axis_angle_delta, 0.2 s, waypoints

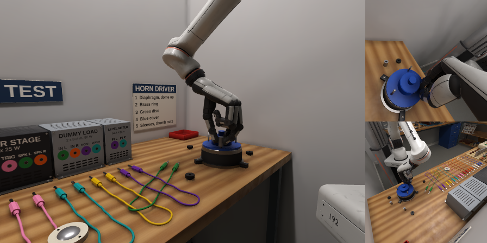R 324 -378 896, -1 0 -100, -98 20 1, 7, tips 21 50 177, 34 77 178, 9 80 178, -14 57 94, -31 56 84. Base. Camera 422 260 1038, 4 -99 -14, -100 -4 0

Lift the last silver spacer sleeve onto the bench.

position: 0.1 -0.1 2.0; gripper: 0.0; thumb: 0.1 0.6 -0.2; index: -0.1 0.0 -0.1; middle: 0.0 -0.3 -0.1; ring: 0.0 0.0 -0.4; little: 0.1 0.0 -0.3
base: 0.0 0.0 0.0
